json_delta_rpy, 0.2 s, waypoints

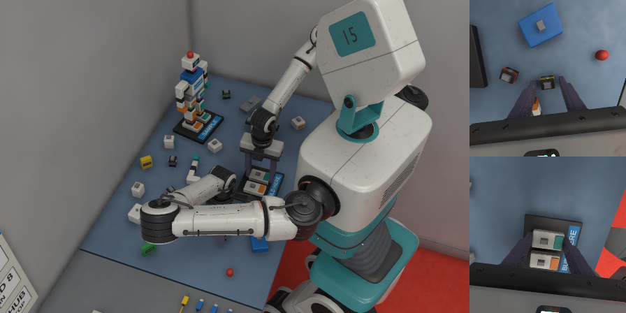R 376 -39 32, 0 -1 -100, -93 -37 0, 68. L 322 205 24, 0 0 -100, -53 85 0, 52. Base. Camera -293 857 1389, 43 -50 -75, -75 -66 1

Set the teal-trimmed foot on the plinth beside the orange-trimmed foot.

{"right": {"position": {"x": 0.1, "y": 0.0, "z": -12.0}, "rotation": {"roll": -0.2, "pitch": 0.4, "yaw": 0.0}, "grip": 0.45}, "left": {"position": {"x": 0.0, "y": 0.0, "z": -6.0}, "rotation": {"roll": 0.0, "pitch": 0.1, "yaw": -0.1}}, "base": {"forward": 0.1, "left": 0.0, "turn_left": 0.0}}
